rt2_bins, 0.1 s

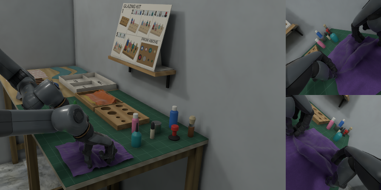R 391 -385 20, 0 0 -100, 100 6 0, 49, tips 17 14 124, 27 80 124, 6 80 125, -13 41 67. L 387 -213 34, -2 2 -100, -99 14 2, 0, tips 16 -43 124, 24 -57 124, 6 -55 126, -14 -43 56. Base. Camera 49 -1109 531, 55 77 -32, 82 -57 5

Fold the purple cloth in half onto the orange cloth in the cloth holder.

0 128 128 128 128 128 128 148 128 130 128 128 126 128 128 126 128 128 128 128 128 128 128 128 128 128 255 128 128 128 128 128 128 128 128 128 128 128 128 128 128 128
